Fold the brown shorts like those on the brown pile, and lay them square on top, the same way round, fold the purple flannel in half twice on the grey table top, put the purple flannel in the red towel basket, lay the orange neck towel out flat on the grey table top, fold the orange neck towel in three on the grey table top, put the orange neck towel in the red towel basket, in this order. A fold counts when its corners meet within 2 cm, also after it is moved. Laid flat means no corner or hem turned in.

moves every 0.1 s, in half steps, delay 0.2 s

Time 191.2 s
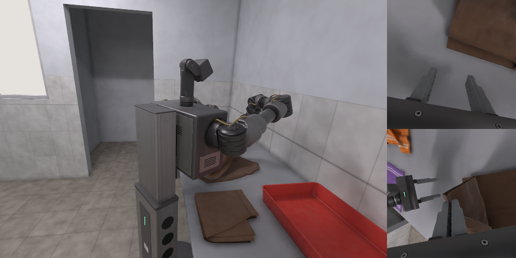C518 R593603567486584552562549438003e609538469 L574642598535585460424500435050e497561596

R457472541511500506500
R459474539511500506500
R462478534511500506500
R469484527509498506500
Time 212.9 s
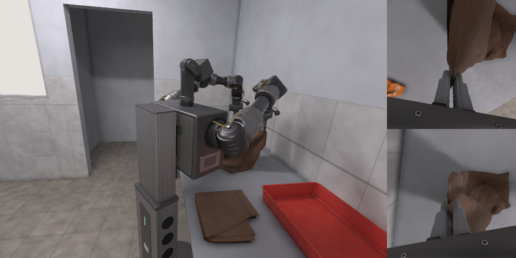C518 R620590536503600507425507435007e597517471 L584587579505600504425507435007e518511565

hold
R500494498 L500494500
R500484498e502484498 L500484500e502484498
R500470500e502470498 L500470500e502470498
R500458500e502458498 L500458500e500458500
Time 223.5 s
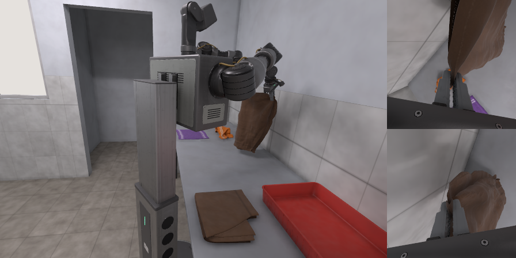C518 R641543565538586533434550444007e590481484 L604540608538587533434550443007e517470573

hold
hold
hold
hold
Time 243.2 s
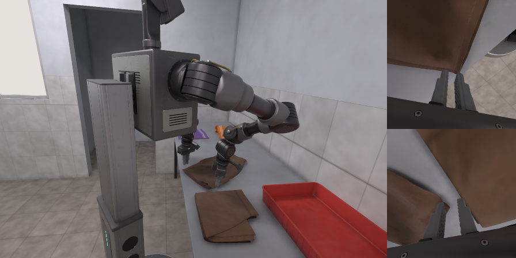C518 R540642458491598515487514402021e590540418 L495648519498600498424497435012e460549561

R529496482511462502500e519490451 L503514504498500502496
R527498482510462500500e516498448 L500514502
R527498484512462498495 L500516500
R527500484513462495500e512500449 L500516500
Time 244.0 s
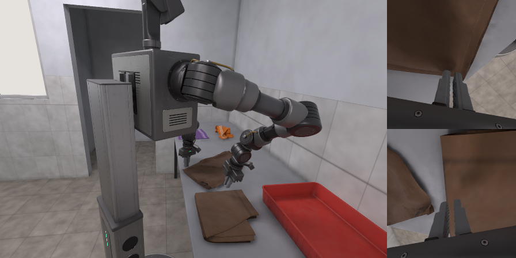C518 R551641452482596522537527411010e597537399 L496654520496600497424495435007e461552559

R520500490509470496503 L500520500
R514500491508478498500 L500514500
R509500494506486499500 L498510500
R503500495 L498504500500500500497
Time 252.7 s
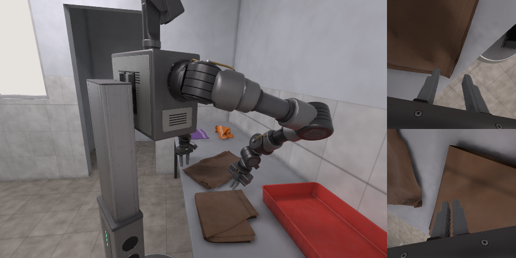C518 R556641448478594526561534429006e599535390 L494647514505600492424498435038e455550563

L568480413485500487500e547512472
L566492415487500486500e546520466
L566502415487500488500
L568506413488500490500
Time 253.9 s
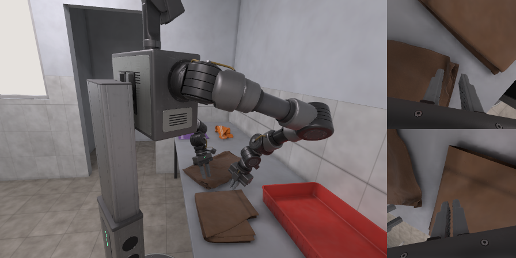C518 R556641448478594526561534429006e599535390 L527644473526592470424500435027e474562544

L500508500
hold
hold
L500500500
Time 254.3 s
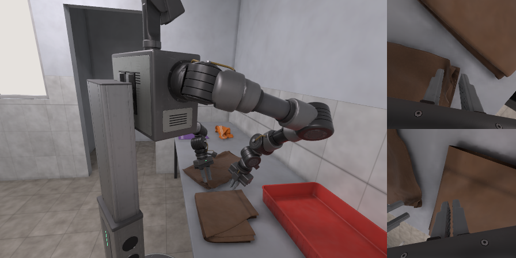C518 R556641448477594526561534429006e599536390 L528648472526592470424500435027e475564542

hold
hold
L500502498
L502508498
L503514495
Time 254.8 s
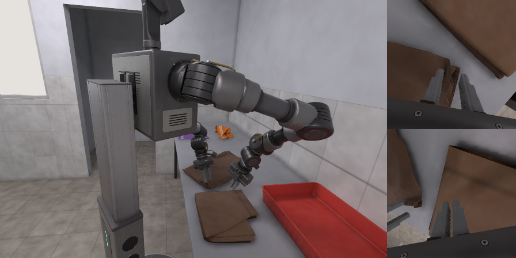C518 R556641448477594526561534429006e599536390 L528648472526592470424500435027e475564542

L505518493
L507522493
L506522491
L507520493
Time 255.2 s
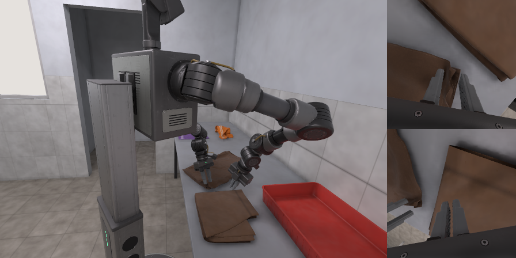C518 R556641448478594526561534429006e599536390 L528651472526592470424500435027e475565541

L505514493
L504510497
L502506498
hold
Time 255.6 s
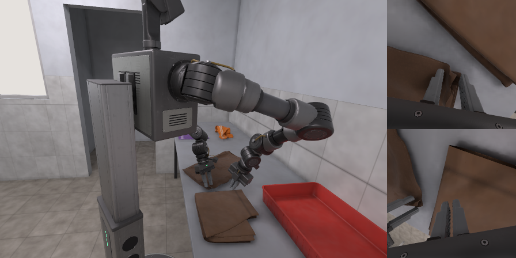C518 R556641448478594526561534429006e599536390 L530655470526592470424500435027e475568538

hold
hold
L500500500498500500493
hold
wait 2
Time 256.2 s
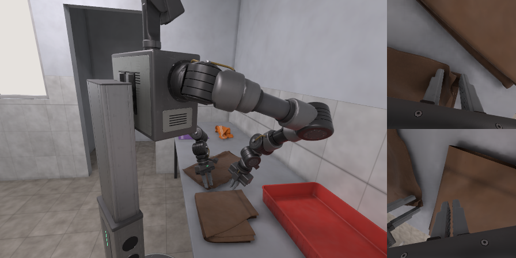C518 R556641448477594526561534429006e599536390 L530655470526591469424500435027e475568538

L500500500502500500493
hold
L500500500
hold
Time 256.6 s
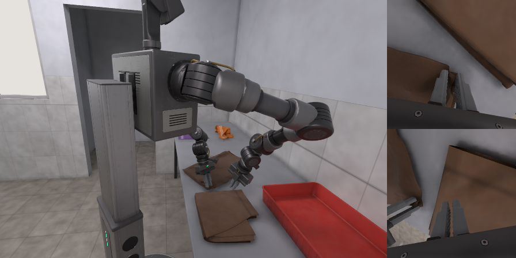C518 R556641448477594526561534429006e599536390 L530655470526591469424500435013e475568538

L500500502500500500495
hold
hold
hold
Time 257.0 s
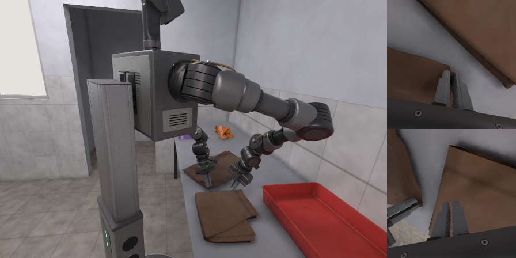C518 R556641448477594526561534429006e599536390 L530655470526592469424500435007e476568538

L498500500500500500495
hold
hold
hold
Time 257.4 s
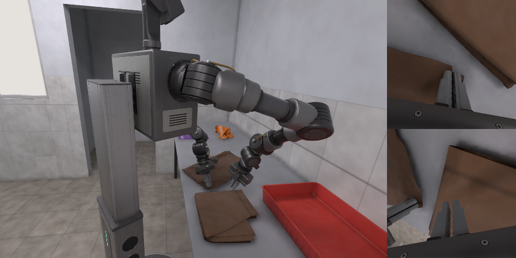C518 R556641448477594526561534429006e599536390 L530655470527591470424500435003e475568538

L500500498
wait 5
L500496500502500498500
L498492502505500495500
L497482505510500488500
L497472507515500483500
L498466511520500476500
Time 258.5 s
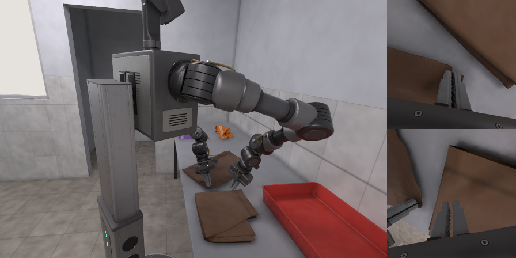C518 R556641448477594526561534429006e599536390 L530654470528592471424502435003e475568538

L498464513521500473500e487494515
L497466515523500471500e485494515
L497466517525500471500e487496515
L495468517525500471500e488496513
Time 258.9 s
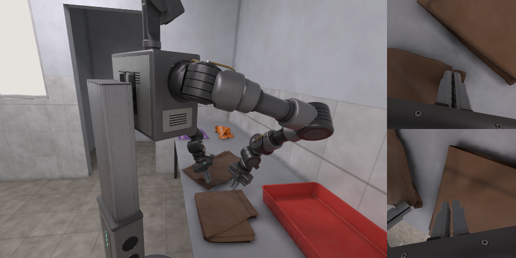C518 R556641448477594526561534429006e599535390 L529649472540590481426520436003e473567541

L496468519523500471500e498488513
L494470522523500473500e524472507
L494474522523498473500e565454489
L496480521520498476500e582452471
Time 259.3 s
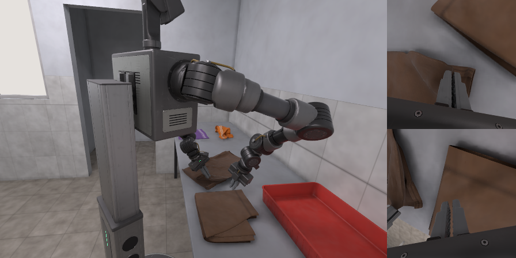C518 R556641448477594526561534429006e599535390 L529642475557582495432544442003e471566544

L500484518516500480500e561478461
L503486514513500483500e501534467
L500486518514498481500e458576466
L497488527518498476500e436596458
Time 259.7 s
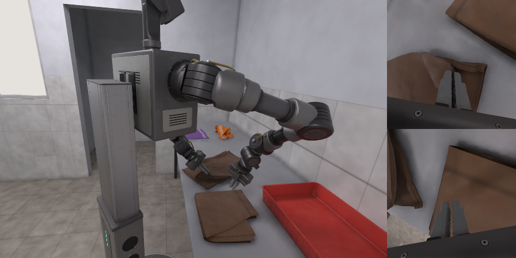C518 R557641448477594526561534429006e599535390 L528638479569572505440561449003e482559540

L497486527521500471500e402608459
L502488530524498469500e361612467
L501488536526496468500e360592471
L498486539526496468500e389562474
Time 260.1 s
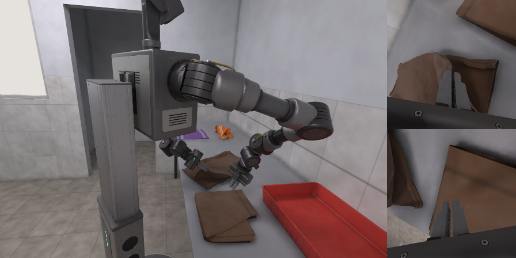C518 R556641448478594526561534429006e599536390 L527635483578562512448573456003e471574534

L497484535526498468500e418542478
L497486535525500471500e433532481
L499488533525500472500e446524484
L498490529522500475500e454518485
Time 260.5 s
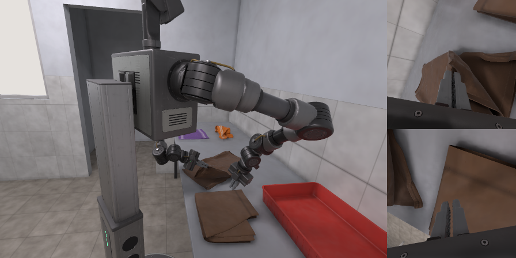C518 R556641448478594526561534429006e599535390 L527633489588543522465588470003e449588529

L497492523518500478500e460516484
L497494517511500484500e469510488
L498498511506500491500e480508492
L499498504503500495500
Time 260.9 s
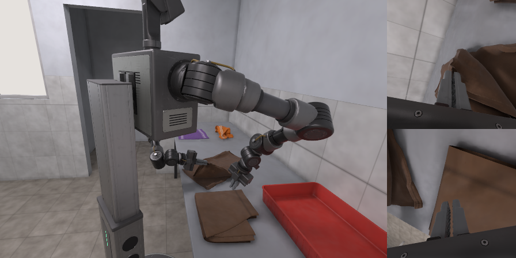C518 R556641448477594526561534429006e599535390 L527631495593524527480597483003e440592527

hold
hold
L500500500
hold
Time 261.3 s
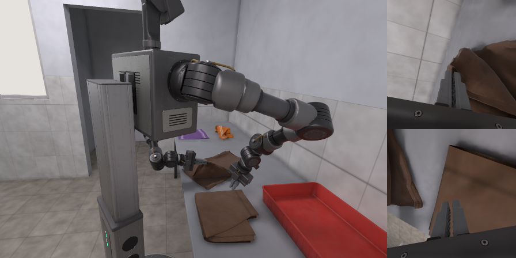C518 R556641448477594526561534429006e599536390 L526631497594519528484598486003e437593526

hold
R499500506 L497500507
R499500515498500498500 L495502513498500502500e482496512
R498500529495500495500 L488502529495500507500e466490523
R497498544492500491500 L482504540492500510500e454484534
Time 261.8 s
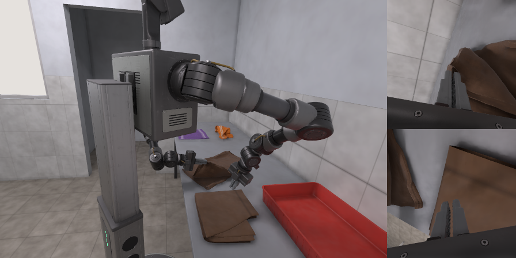C518 R556641449478594526561534429006e599536390 L526631497594519527484598486003e437592526

R493498555490500492500 L479506549490500510500e453480540
R492500561488500490500 L479508547490500510500
R491502565488500490500 L480510545492500510500
R489502566488500490500 L484510540494500509500
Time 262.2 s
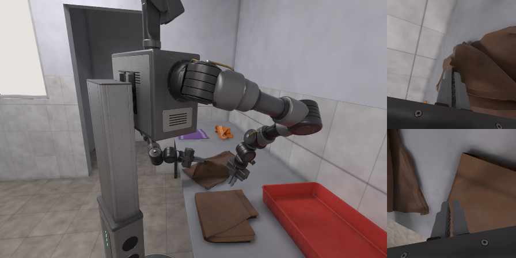C518 R555641457482596521563528427006e597535401 L523632505593527526478596481003e429590532

R484504562490500490500 L487512535493500507500
R482506563490500490500e458496594 L488512529493500507500
R482508561490500490500e452498593 L488510521493500507500
R482508561488500490500e446502588 L492506512495500507500
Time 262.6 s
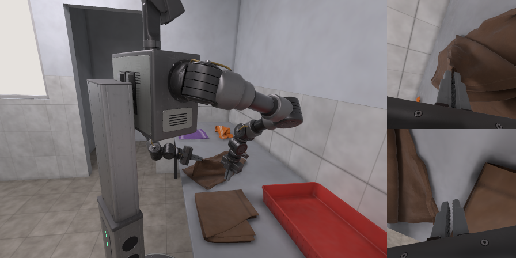C518 R553641469488598513564518426006e591535418 L520634512591533525473593476003e425585539

R479512559488500490500 L497504505
R477514558490500490500 L500502500
R477518549490500490500
R480518543492500491500
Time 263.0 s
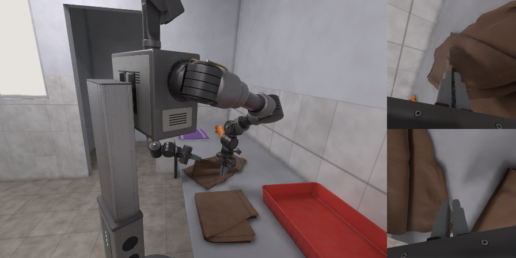C518 R549644481495600506565508425006e581536435 L518635515590537524469591474003e423582542

R484514532495500495500
R490508520497500496500
R495504507
hold
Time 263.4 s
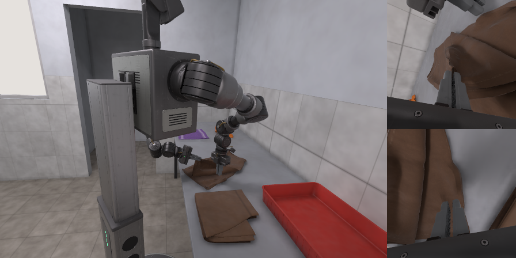C518 R545647489499600501565501424006e570539447 L518635515590537524469591474003e423583542

hold
hold
hold
hold
hold
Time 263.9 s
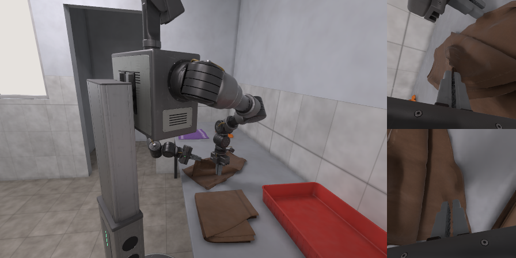C518 R545647490500600500565500424006e569539448 L518635514590537524469591474003e423583542

hold
R497500495
R489502488500500500509
R478504474
R468504464500500500518
R459506451
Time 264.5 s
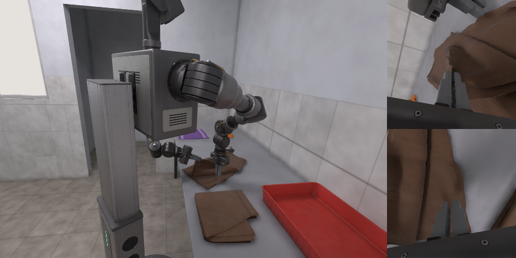C518 R544647489500600500565500424006e569539447 L518635514590537524469591474003e423583542

R454506446
R454506446
R460504453498500500510e503508493
R473504467
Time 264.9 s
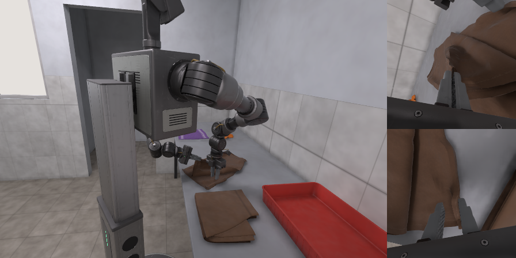C518 R537648480500600501565500424024e571542445 L518635514590537524469591474003e423583542

R483502479
R492502489
hold
L500500500
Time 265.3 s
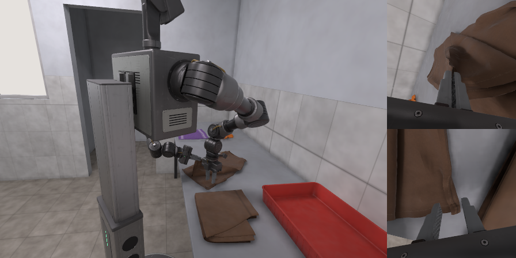C518 R531649473500600500565500424034e571543444 L518635514590537524469591474003e423583542

hold
hold
R496500503
R493502507500500500489
R488504513
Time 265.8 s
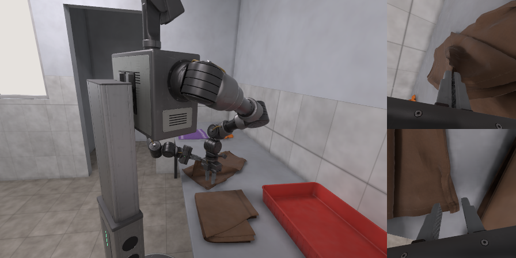C518 R531649473500600500565500424034e571543443 L518635515590537524469591474003e423583542

R483506516500500498478
R479510517
R479514517498500498490
R486518513498500498500
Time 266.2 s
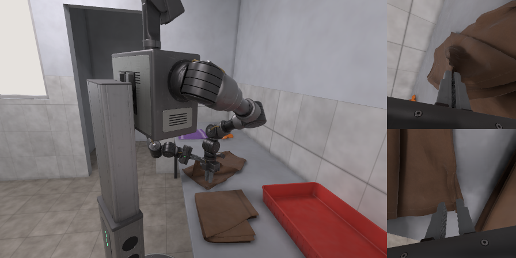C518 R529650475501600499565499424012e569544445 L518635514590537524469591474003e423583542

R494518509
R496522503
R498526500
R498526500
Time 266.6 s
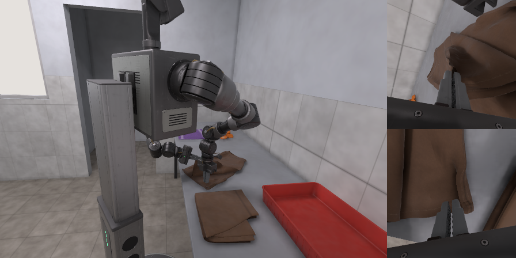C518 R526653478501600498565498424005e564547448 L518635515590537524469591474003e423583542

R500524502
R500518500e494522491
R500512500e498522488
Re500516490
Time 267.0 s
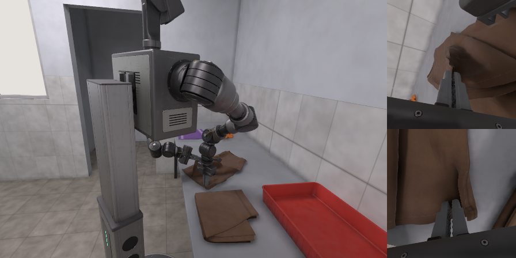C518 R526658478501600498565498424005e562550448 L518635515590537524469591474003e423583542

hold
hold
hold
R504504497500500500508
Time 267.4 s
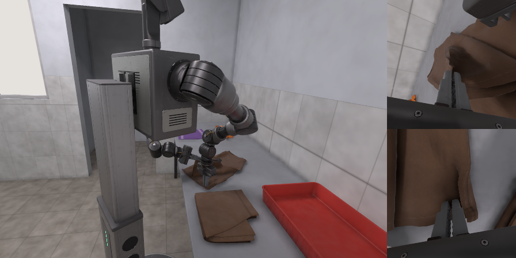C518 R526659478501600498565498424005e562553446 L518635514590537524469591474003e423583542

R505504495500500500516
R509504492
R506504491500500500517
R508504490
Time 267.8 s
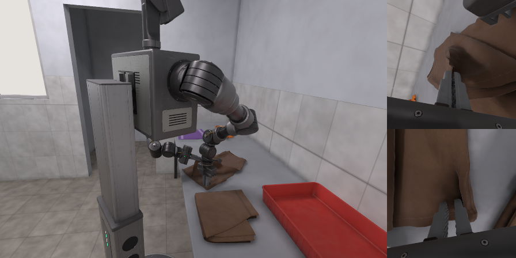C518 R526659477501600498565498424019e562553446 L518635514590537524469591474003e423583542

R507504493500500500507
R508504490498500498500
R506504491498500498508
R508504490
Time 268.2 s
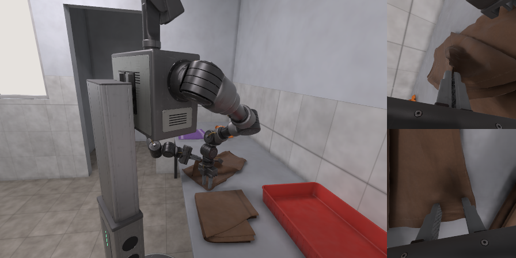C518 R527659476501600499565498424036e564553444 L518635514590537524469591474003e423583542

R507504493500500500508
R508504490
R508504490500500500507
R510504488
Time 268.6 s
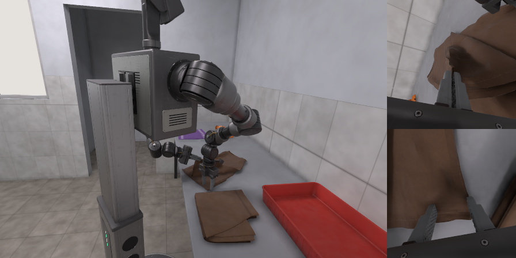C518 R529659474501600499565498424051e565553443 L518635514590537524469591474003e423583542

R508504490498500498508
R508504490
R506504491498500498507
R508504490
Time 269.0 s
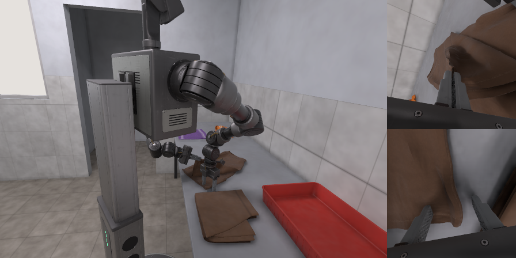C518 R530659473501600499565498424067e567553442 L518635514590537524469591474003e423583542

R506504491
hold
R505504493
hold
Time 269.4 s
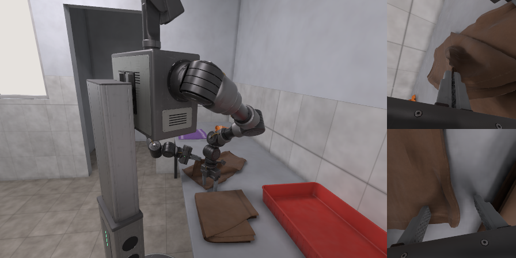C518 R531659472501600499565498424074e568552441 L518635515590537524469591474003e423583542

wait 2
R503498495500500502500
R503492495505500503487
R503480495510500508500
R503470495515500513476
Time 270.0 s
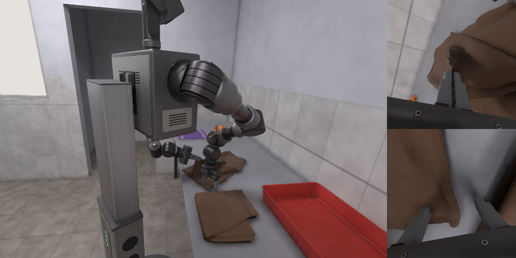C518 R531659471501600499565499424074e568552440 L518635515590537524469591474003e423583542

R505472493520500518500
R504480491524500520466
R504490491525500522500
R504496491527500523460
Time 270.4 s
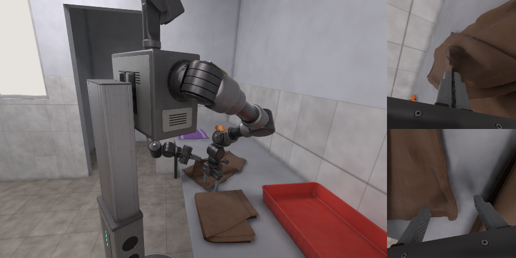C518 R532654470493599508565511425074e576550433 L518635515590537524469591474003e423583542

R504498491527500523467
R503498493527500523477e528512417
R501498496522500518500
R500502500517500515500
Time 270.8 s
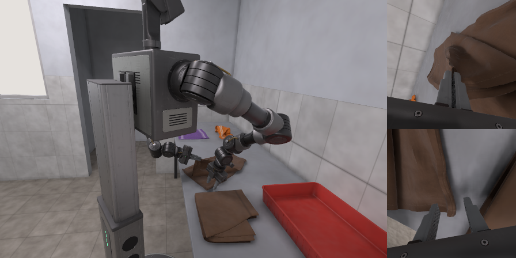C518 R533653469479595525562533428034e585552416 L518635515590537524469591474003e423583542

R496508503
R495514505
R492518510
R491520508
